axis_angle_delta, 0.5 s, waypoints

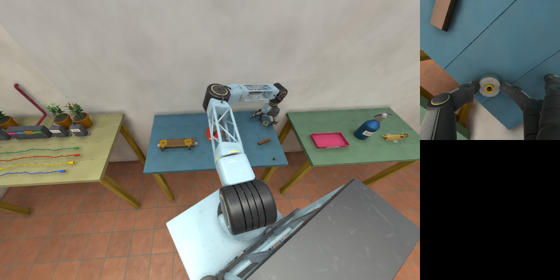R 487 -651 25, 0 0 -100, 95 31 0, 39, tips 0 -33 175, 30 114 166, 0 30 177, -30 114 166. Camera 3 163 924, 51 -33 -80, -54 -84 0

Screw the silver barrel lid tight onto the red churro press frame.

position: 1.1 3.1 5.8; rotation: 0.20 0.06 0.98 4.9; gripper: 2.4; thumb: 0.0 2.4 -0.8; index: 0.0 -1.4 0.9; middle: 0.0 -3.5 -1.4; ring: 0.0 -1.4 0.9
